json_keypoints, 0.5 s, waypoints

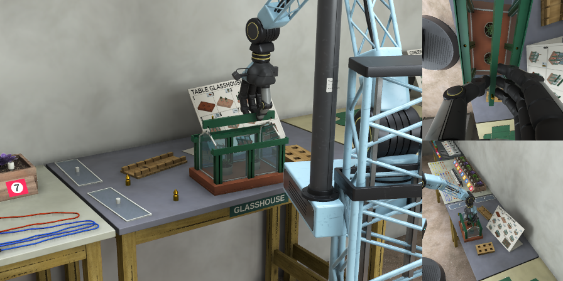R 606 214 223, 8 3 -100, 95 31 9, 5, tips 0 -15 175, 30 14 178, 0 13 178, -30 13 177. Base. Camera -1418 648 792, 94 -13 -31, -14 -99 -1
{"arm": {"points": [596.3, 210.9, 343.0, 594.4, 210.1, 222.4, 617.9, 217.9, 224.5], "thumb": [0.0, -14.7, 175.4], "index": [30.3, 14.1, 177.8], "middle": [0.0, 13.4, 178.4], "ring": [-30.3, 13.1, 177.4]}, "base": [0.0, 0.0, 0.000]}

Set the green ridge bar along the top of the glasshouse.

{"arm": {"points": [596.8, 209.0, 331.3, 599.5, 210.8, 210.9, 618.3, 217.2, 213.1], "thumb": [0.0, 17.3, 157.4], "index": [30.3, -4.9, 169.8], "middle": [0.0, -6.3, 169.7], "ring": [-30.3, -3.8, 169.8]}}
